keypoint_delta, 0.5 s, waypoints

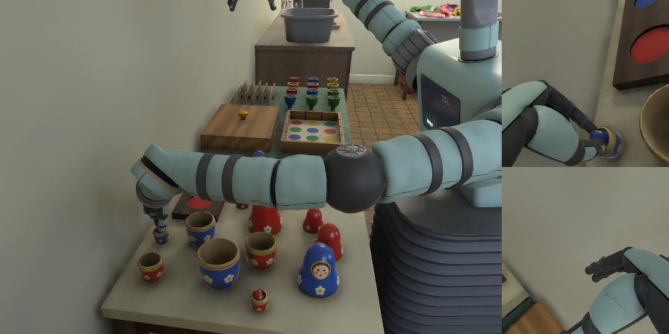R 3 103 980, 0 100 0, -100 0 1, 81, tips 13 -10 103, 18 89 104, 3 90 105. L -192 465 597, -1 100 2, 57 2 -82, 3, tips 13 -27 105, 14 -49 106, 6 -37 60. Base. Camera 508, -1 49 87, 100 1 0

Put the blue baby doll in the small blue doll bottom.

R500500500 L500500500503500496497500504t500503500i500497500m500500500 B500500500
